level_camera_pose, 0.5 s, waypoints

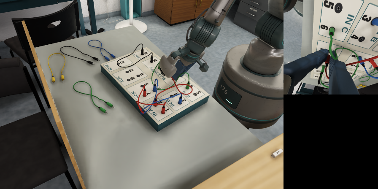R 157 563 697, -21 94 27, -81 -2 -59, 9. Base. Camera 1402, 2 70 72, 100 -3 0
R539641424479594527419498441009 B500500500

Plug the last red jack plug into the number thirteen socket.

R539644424472591532419496441005
